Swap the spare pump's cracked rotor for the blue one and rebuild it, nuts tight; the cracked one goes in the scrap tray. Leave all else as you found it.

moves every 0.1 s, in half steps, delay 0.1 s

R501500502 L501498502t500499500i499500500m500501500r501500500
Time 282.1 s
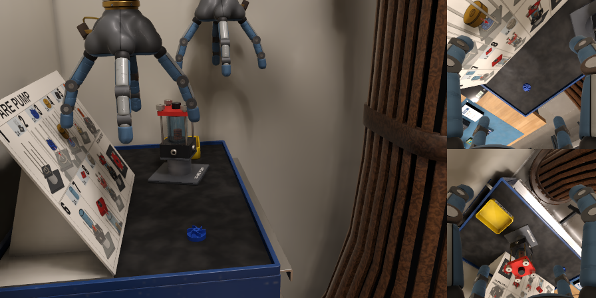C518 R494535530500600500513500401195t500390679i609500679m500609679r391500679e587467482 L456545433500600500487500599195t500610679i610500679m500390679r390500679e549481387

R501496502t500506500i494500500m500494500r506500500 L501496502t500494500i494500500m500506500r506500500
R503492503t500512500i489500500m500489500r511500500 L503492503t500488500i488500500m500512500r512500500
R503494503t500511500i489500500m500489500r511500500 L503492503t500489500i488500500m500512500r512500500
Rt500509500i489500500m500489500r511500500 Lt500491500i489500500m500511500r511500500
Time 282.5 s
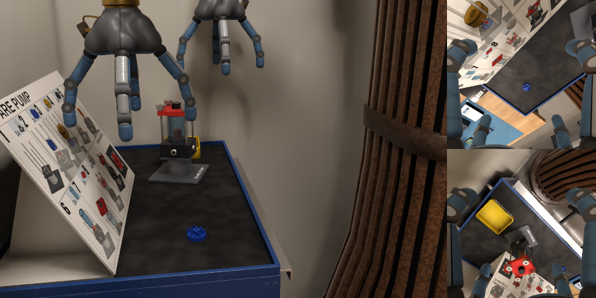C518 R494534530500600500513500401182t500399679i601500679m500601679r399500679e587467482 L456545433500600500487500599182t500601679i601500679m500399679r399500679e549481387

Rt500506500i489500500m500489500r511500500 Lt500494500i489500500m500511500r511500500
Rt500505500i489500500m500489500r511500500 Lt500495500i489500500m500511500r511500500
Rt500505500i489500500m500489500r511500500 L501498502t500495500i489500500m500511500r511500500
Rt500507500i489500500m500489500r511500500 Lt500493500i489500500m500511500r511500500
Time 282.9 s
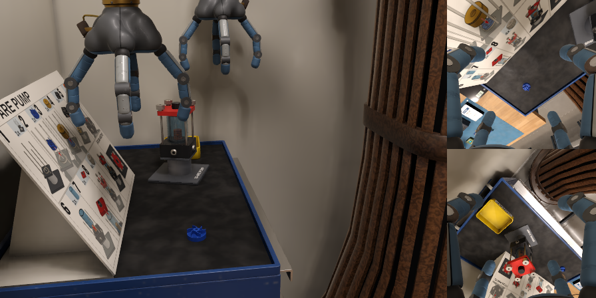C518 R495534530500600500513500401161t500407679i588500679m500588679r412500679e587467482 L456545433500600500487500599160t500592679i588500679m500412679r412500679e549481387

Rt500508500i489500500m500489500r511500500 Lt500492500i489500500m500511500r511500500
R505498505t500508500i489500500m500489500r511500500 L503496503t500491500i489500500m500511500r512500500
Rt500508500i489500500m500489500r511500500 L505496505t500491500i488500500m500512500r512500500
Rt500509500i489500500m500489500r511500500 Lt500491500i488500500m500512500r512500500
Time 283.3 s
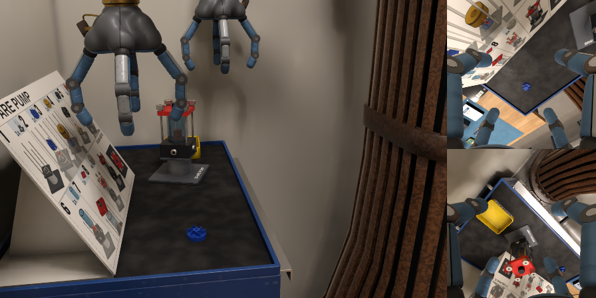C518 R495534530500600500513500401139t500417679i575500679m500575679r425500679e587467482 L456544433500600500487500599138t500583679i575500679m500425679r426500679e549481387

Rt500509500i488500500m500488500r512500500 Lt500491500i488500500m500512500r512500500
Rt500509500i488500500m500488500r512500500 Lt500491500i488500500m500512500r512500500
Rt500509500i488500500m500488500r512500500 Lt500491500i488500500m500512500r512500500
Rt500511500i487500500m500487500r513500500 Lt500489500i488500500m500512500r512500500
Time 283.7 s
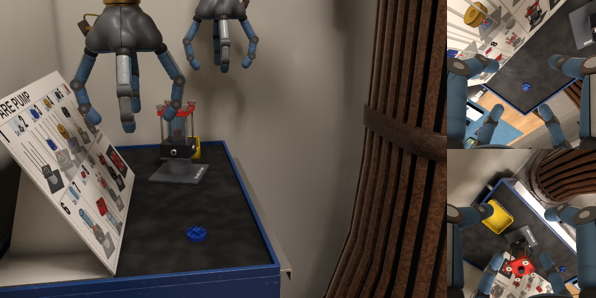C518 R495534530500600500513500401114t500428679i562500679m500562679r438500679e587467482 L457544434500600500487500599112t500571679i561500679m500439679r440500679e549481387

Rt500512500i487500500m500487500r513500500 Lt500488500i487500500m500513500r513500500
Rt500512500i487500500m500487500r513500500e491492487 Lt500488500i487500500m500513500r513500500
Rt500513500i494500500m500494500r506500500e483482473 Lt500487500i487500500m500513500r513500500
Rt500513500i494500500m500494500r506500500e484484475 Lt500487500i487500500m500513500r513500500
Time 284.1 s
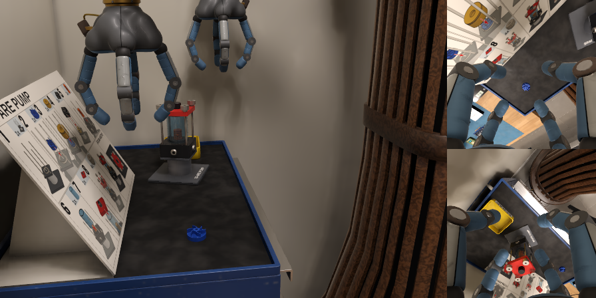C518 R495534530500600500514500401085t500442679i547500679m500547679r453500679e586466481 L457544434500600500487500599083t500557679i546500679m500454679r454500679e549481387

Rt500513500 Lt500487500i487500500m500513500r513500500
Rt500507498i486500496m500486496r514500496 Lt500487500i487500500m500513500r513500500
Rt500502500i499500500m500499500r501500500 Lt500487499i487500499m500513499r513500499
Rt500502500i501500500m500501500r499500500 Lt500487499i492500499m500507499r507500499
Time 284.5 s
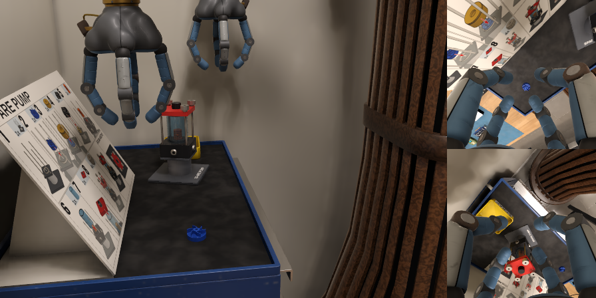C518 R495534530500600500514500401063t500456678i539500678m500539678r461500678e585464478 L456544433500600500487500599052t500541679i531500680m500469680r469500680e549481387

Lt500487499i494500499m500506499r506500499
Lt500489500i496500500m500505500r504500500
Lt500499499i495500498m500505498r505500498 B500503500
Lt500490494i480500490m500520490r520500490 B500513500
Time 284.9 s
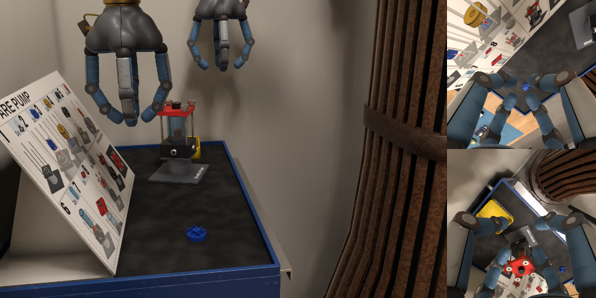C518 R495534530500600500513500401065t500457679i542500679m500542679r458500679e585464477 L457544433500600500487500599028t500526678i523500679m500477679r477500679e549481387

Lt500497500i499500500m500501500r501500500 B500526500
Lt500499502 B500536500
Lt500502504 B500542500
Lt500499499i498500499m500502499r502500499 B500543500
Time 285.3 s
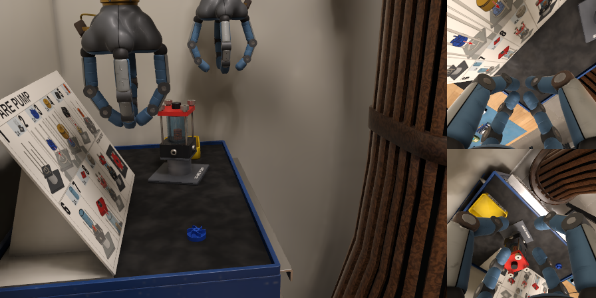C518 R496534519500600500513500401065t500457679i542500679m500542679r458500679e586464468 L458544423500600500487500599023t500523678i519500677m500481677r481500677e551481377

Lt500487493i481500489m500519489r519500489 B500539500
Lt500497499i497500499m500503499r503500499 B500529500
L500496515t500493497i491500495m500509495r509500495 B500516500
Lt500491495i487499492m500513491r513499492
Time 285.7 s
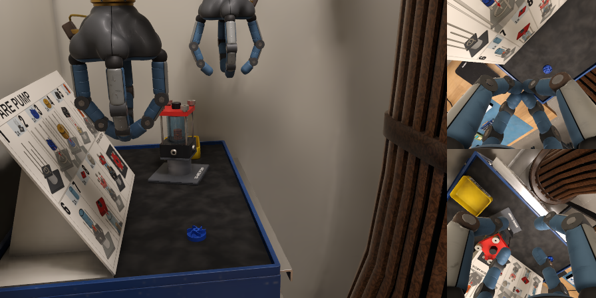C518 R499533501500600501514501401065t500457679i542500679m500542679r458500679e588464451 L460544404500600501486499599010t500517675i512501674m500488674r488501674e553481361

Lt500505503i509499504m500491504r491499504
hold
hold
Li506500503r494500503
